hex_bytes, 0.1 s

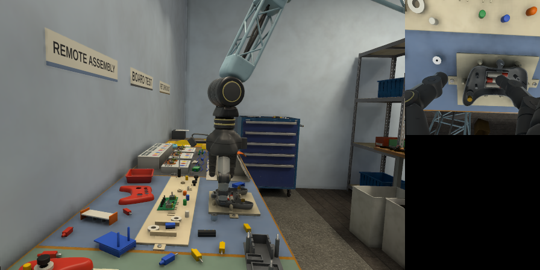R 63 241 744, 0 100 0, 4 0 100, 86, tips 0 -56 176, 30 125 157, 0 53 180, -30 122 159. Camera 1103, 0 11 99, 100 -3 0

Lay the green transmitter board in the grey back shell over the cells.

8E181C7E27DF7CB8056D3800800800800800800800800800800800800
